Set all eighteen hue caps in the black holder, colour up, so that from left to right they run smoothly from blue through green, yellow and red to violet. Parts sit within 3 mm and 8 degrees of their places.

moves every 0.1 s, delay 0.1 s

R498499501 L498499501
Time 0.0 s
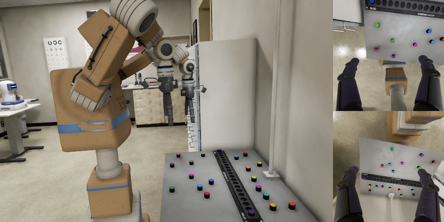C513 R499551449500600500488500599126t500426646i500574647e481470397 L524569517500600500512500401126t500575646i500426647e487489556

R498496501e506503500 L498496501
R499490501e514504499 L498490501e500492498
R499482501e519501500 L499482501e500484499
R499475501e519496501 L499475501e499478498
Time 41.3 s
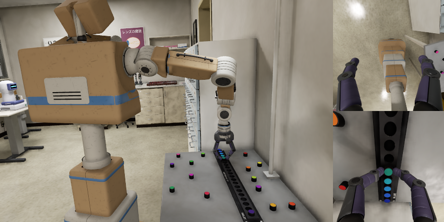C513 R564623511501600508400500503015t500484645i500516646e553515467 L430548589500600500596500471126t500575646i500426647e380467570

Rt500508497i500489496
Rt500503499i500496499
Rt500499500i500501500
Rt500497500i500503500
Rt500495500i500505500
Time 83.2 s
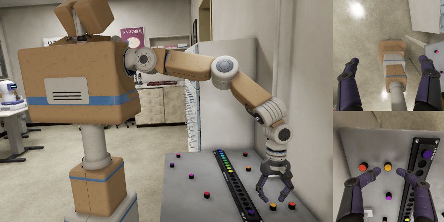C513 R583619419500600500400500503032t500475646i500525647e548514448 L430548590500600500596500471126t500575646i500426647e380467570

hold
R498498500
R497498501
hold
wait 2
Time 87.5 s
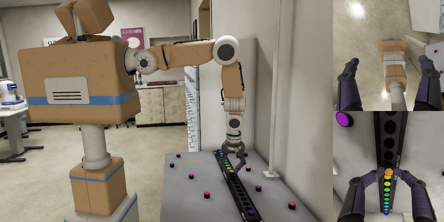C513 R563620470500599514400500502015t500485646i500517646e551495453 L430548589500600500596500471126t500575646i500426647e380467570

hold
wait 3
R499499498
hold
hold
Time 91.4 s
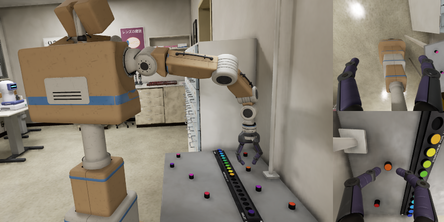C513 R586619487500600500400500502032t500475646i500524647e553513461 L430548589500600500596500471126t500575646i500426647e379467570

R499513500
R498514500
R499510499
R498505498
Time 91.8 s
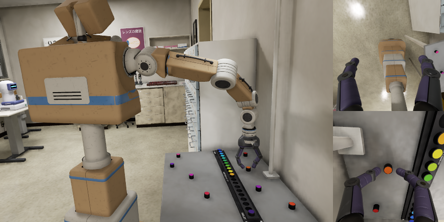C513 R586624487500600500400500502032t500475646i500524647e552517463 L430548590500600500596500471126t500575646i500426647e380467570

hold
R498498499
hold
Rt500505500i500495500
hold
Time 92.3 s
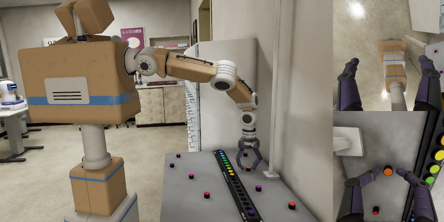C513 R586625487500600500400500502032t500475646i500524647e552518463 L430548590500600500596500471126t500575646i500426647e379467570

Rt500505500i500495500
Rt500505500i500495500
Rt500505500i500495500
Rt500505500i500495500
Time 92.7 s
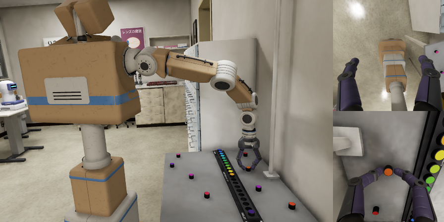C513 R586625487500600500400500502020t500482646i500519647e552518463 L430548590500600500596500471126t500575646i500426647e380467570

Rt500502499i500496499
Rt500506497i500490496
Rt500510495i500484493
Ri500484493
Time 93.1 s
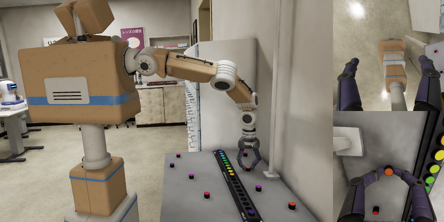C513 R586625487500600500400500502017t500483646i500517647e552518463 L430548590500600500596500471126t500575646i500426647e380467570

R498496499t500511496i500484494
R497488498
R496479495501500500500
R488475485503500500500
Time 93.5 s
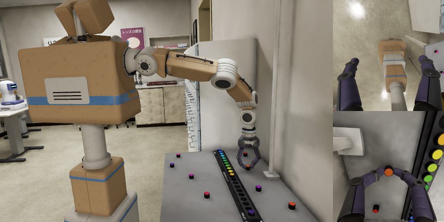C513 R586623487500600500400500502015t500484645i500516646e552516463 L430548590500600500596500471126t500575646i500426647e380467570

R477476475505500500500
R466484466506500500500
R462492463506500500500
R462497462506500501500
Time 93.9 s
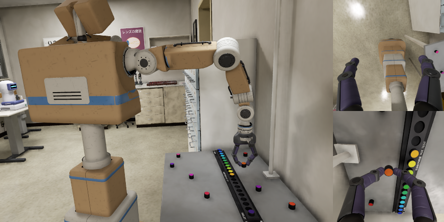C513 R576615477501600506400501502015t500484646i500516646e552498455 L430548589500600500596500471126t500575646i500426647e379467570

R465500463506500501500
R474505472505500501500
R483510481
R491511492502500500500
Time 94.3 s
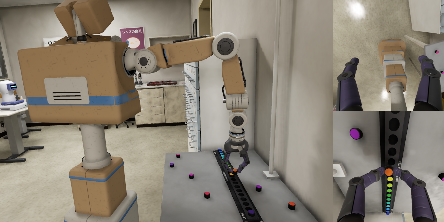C513 R564617464500599513400500502015t500484646i500516646e551491453 L430548589500600500596500472126t500575646i500426647e380467570

R496508497
R499504500
hold
hold
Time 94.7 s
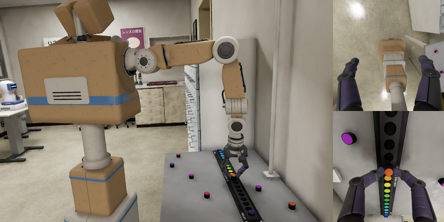C513 R563620463500599514400500502015t500484646i500516646e552495453 L430548590500600500596500471126t500575646i500426647e380467570

hold
R499501499
R499503499
hold
R499501498499500500500
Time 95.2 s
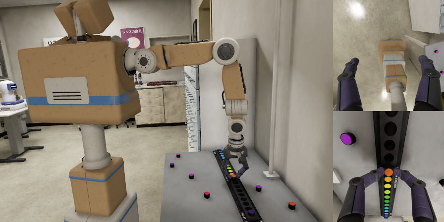C513 R563622463500599514400500502015t500484646i500516646e552496453 L430548589500600500596500471126t500575646i500426647e380467570

R499502500496500500500
R499503502493500500500
hold
hold
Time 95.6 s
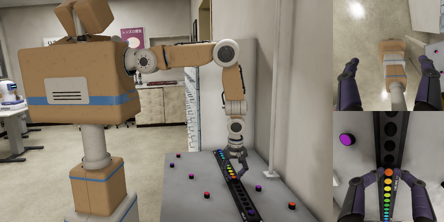C513 R563623463500600508400500502015t500484646i500516646e552497453 L430548590500600500596500471126t500575646i500426647e380467570

hold
Rt500508497i500488495
Rt500503499i500496499
Rt500499500i500501500
Rt500497500i500503500
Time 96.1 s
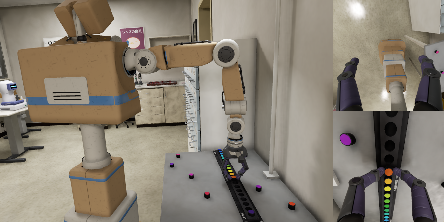C513 R563623463500600508400500502016t500484646i500516646e552497453 L430548589500600500596500471126t500575646i500426647e380467570

Rt500496500i500505500
Rt500493500i500508501
Ri500509501
Rt500497500i500508501
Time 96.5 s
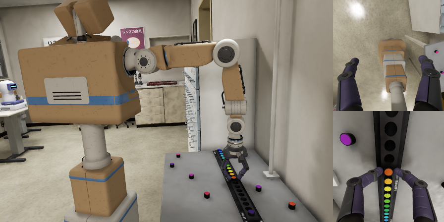C513 R563623463500600508400500502024t500478646i500519646e552497453 L430548589500600500596500471126t500575646i500426647e380467570

R499497499i500502500
R500487498498498500500i500499500
R503478494496495499500i500498500
R512478485493490499500
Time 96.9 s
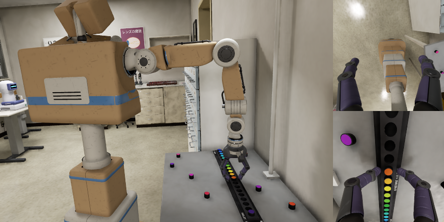C513 R563621463500600507400500501034t500475646i500526647e552496454 L430548589500600500596500471126t500575646i500426647e380467570

R520485476490486499500
R525492470489484499500
R525497469489485498500
R525498468489485497500
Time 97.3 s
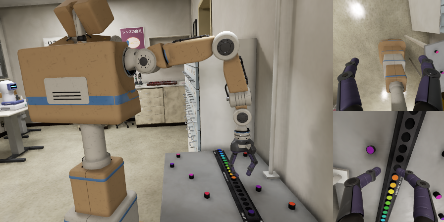C513 R571615454501600494401500484032t500475646i500524647e551491454 L430548590500600500596500471126t500575646i500426647e380467570

R525498467488484496500
R524498468489484496500
R524499468489484495500
R525499468490484494500
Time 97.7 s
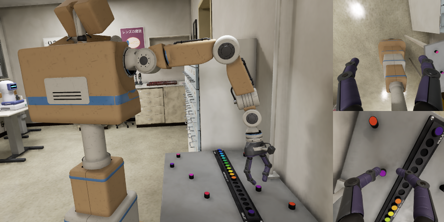C513 R582615441508598480407500462032t500475646i500524647e552495455 L430548589500600500596500471126t500575646i500426647e380467570

R524499468490484494500
R524500468490485493500
R522502469491485493500
R517506476493487494500
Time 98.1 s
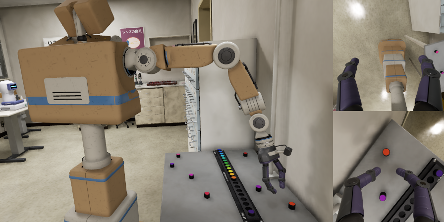C513 R593616427521593469418500442032t500475646i500524647e552500454 L430548589500600500596500471126t500575646i500426647e380467570

R511510483495491495500
R505507491497495496500
hold
hold
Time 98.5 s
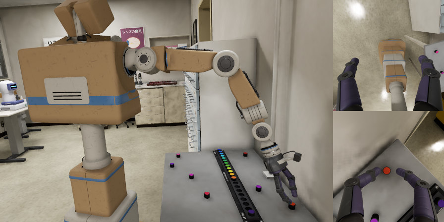C513 R599619419532589466427499431032t500475646i500524647e551507453 L430548589500600500596500471126t500575646i500426647e380467570

hold
hold
hold
R500506500
R500513501
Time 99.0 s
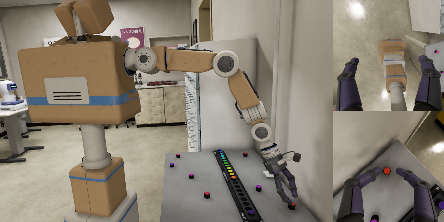C513 R599619420533588466428500431032t500475646i500524647e551507453 L430548589500600500596500471126t500575646i500426647e380467570

R500515501
R499511500
R498505500
hold
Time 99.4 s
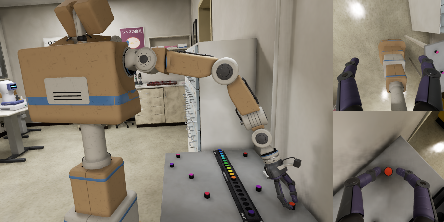C513 R599625420532588466428500431032t500475646i500524647e550513452 L430548589500600500596500471126t500575646i500426647e380467570

hold
hold
Rt500505500i500495500
hold
Rt500505500i500495500
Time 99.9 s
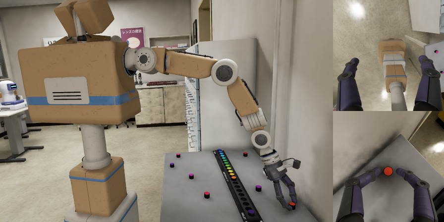C513 R599625420533588466428500431030t500477646i500523647e550514452 L430548590500600500596500471126t500575646i500426647e380467570

Rt500505500i500495500
Rt500505500i500495500
Rt500505500i500495500
Rt500502499i500496498
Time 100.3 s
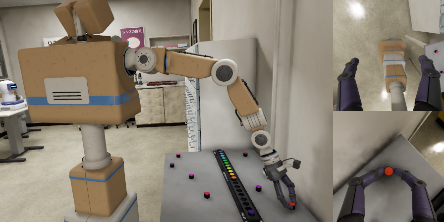C513 R599625420533588466428500431018t500483646i500518647e550514452 L430548589500600500596500471126t500575646i500426647e380467570

Rt500506497i500489496
Rt500510495i500484493
Ri500484494
R499496499t500511496i500484494
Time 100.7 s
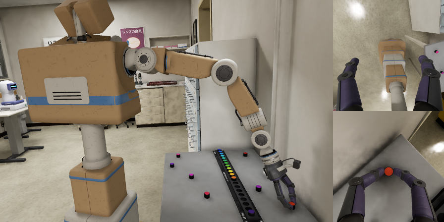C513 R599625420533588466428500431016t500484645i500516646e550514452 L430548589500600500596500471126t500575646i500426647e380467570

R498487501501503500500
R495477503501507501500
R487473513502512502500t500510496
R477477522502516502500
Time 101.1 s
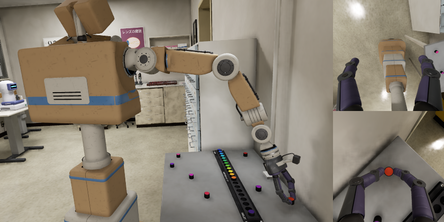C513 R598620421530589465423500436015t500484645i500517646e551509453 L430548589500600500596500471126t500575646i500426647e380467570

R470485529502518502500
R467493532503519502500
R467498532503518502500
R467499532503519502500
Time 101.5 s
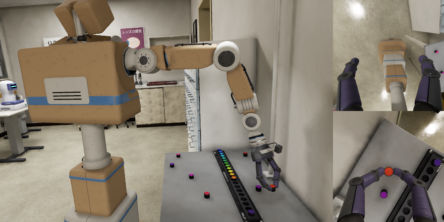C513 R586615434518591462410501457016t500484645i500516646e552500455 L430548590500600500596500471126t500575646i500426647e380467570

R467498532503518502500
R467498532503518501500
R467499532503518501500
R468500530503518501500
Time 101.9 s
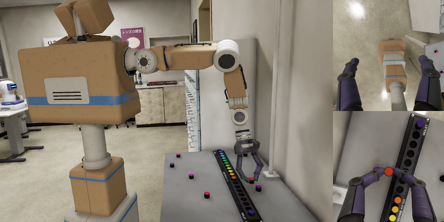C513 R573615447507593463402501482016t500484645i500516646e552500456 L430548589500600500596500471126t500575646i500426647e380467570

R473504525503515501500
R480509518502512500500
R488511509501507500500
R495510503
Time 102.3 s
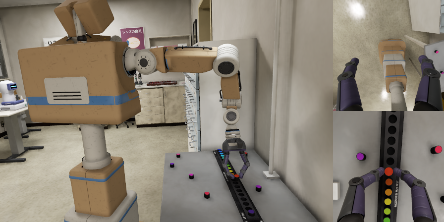C513 R563618457500594465400501502016t500484645i500516646e553504456 L430548590500600500596500471126t500575646i500426647e380467570

hold
R499501499
hold
hold
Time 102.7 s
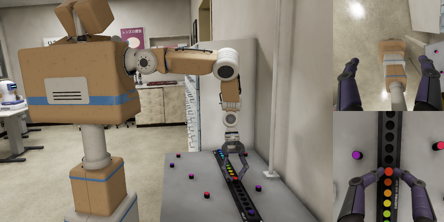C513 R563621458499594465400500503016t500484645i500516646e552507457 L430548589500600500596500471126t500575646i500426647e380467570

R499501499
R499504499
R498503498
R499501498
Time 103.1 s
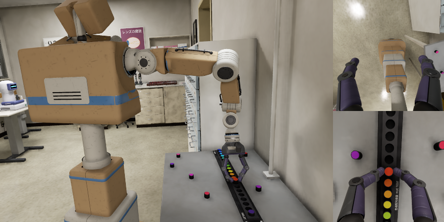C513 R563622457499594465400500503016t500484645i500516646e552508457 L430548590500600500596500471126t500575646i500426647e380467570

R499501499497500500500
R499502501494500500500
R498501502495500500500
hold
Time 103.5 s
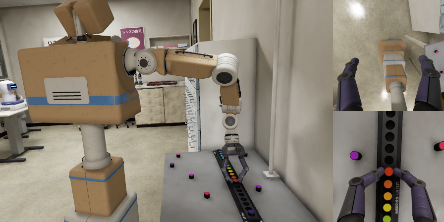C513 R563623457499592461400500503015t500484645i500516646e552512458 L430548590500600500596500471126t500575646i500426647e380467570

hold
R499498499
hold
hold
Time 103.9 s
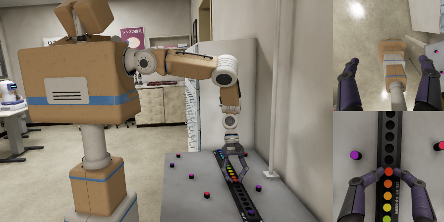C513 R563623458499592460400500503016t500484645i500516646e552513458 L430548589500600500596500471126t500575646i500426647e380467570

hold
Rt500509497i500486495
Rt500504499i500494498
Rt500499500i500501500
Rt500497500i500503500
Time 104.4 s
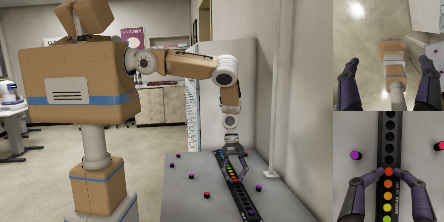C513 R563623458499592460400500503016t500484646i500516646e552513458 L430548589500600500596500471126t500575646i500426647e380467570

Rt500496500i500505500
Rt500494500i500507500
hold
Ri500503500
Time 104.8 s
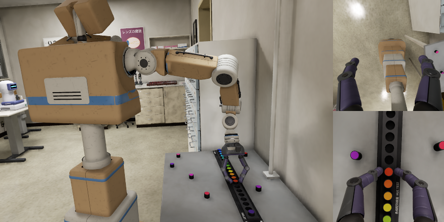C513 R563623458499592460400500503026t500479646i500521646e552513458 L430548590500600500596500471126t500575646i500426647e380467570

hold
R499490501501500500500
R501480505504501500500
R508478519508503500500
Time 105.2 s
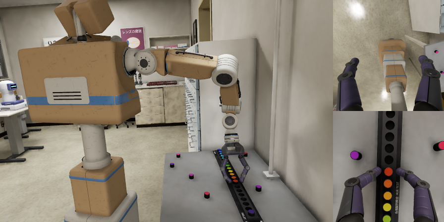C513 R563622458499592460400500503031t500476646i500524646e552512458 L430548590500600500596500471126t500575646i500426647e380467570

R517484535513505499500
R522490545516505499500
R524495550517505499500
R523498550516505498500
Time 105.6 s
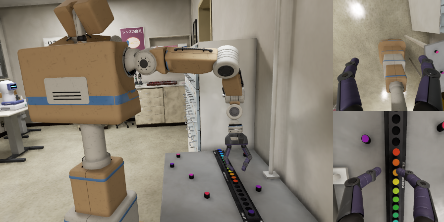C513 R569615471498597476400500508031t500476646i500524646e553505458 L430548590500600500596500471126t500575646i500426647e380467570

R523498549516506498500
R523498549517506497500
R522498549517505497500
R522498549516505497500
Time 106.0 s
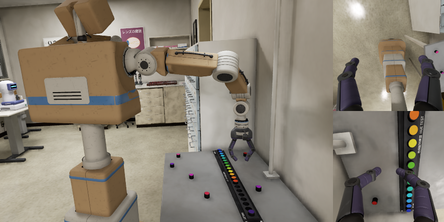C513 R580615492500600499401500516031t500476646i500524646e553510460 L430548590500600500596500471126t500575646i500426647e380467570

R522498549516505496500
R522499548516506496500
R521501546516505496500
R516506536513504496500
